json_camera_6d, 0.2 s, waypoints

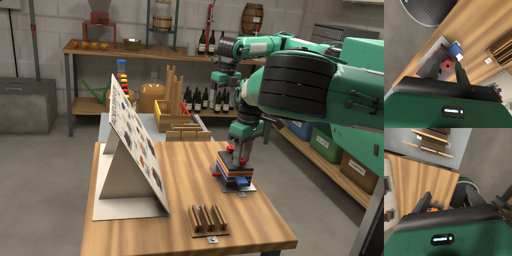R 115 -93 1166, -10 92 39, 78 -16 60, 90. L 148 94 919, -10 92 38, -68 22 -71, 38. Camera 529, 10 -91 -39
{"right": {"position": [0.115, -0.093, 1.166], "rotation": [-0.611, -0.367, 0.702, 0.785, -0.164, 0.597], "gripper": 0.090}, "left": {"position": [0.148, 0.094, 0.919], "rotation": [0.731, 0.323, -0.601, -0.675, 0.216, -0.705], "gripper": 0.038}}

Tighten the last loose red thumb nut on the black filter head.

{"right": {"position": [0.116, -0.092, 1.166], "rotation": [-0.616, -0.366, 0.697, 0.781, -0.170, 0.601], "gripper": 0.090}, "left": {"position": [0.150, 0.084, 0.915], "rotation": [0.833, 0.287, -0.472, -0.543, 0.267, -0.796], "gripper": 0.038}}
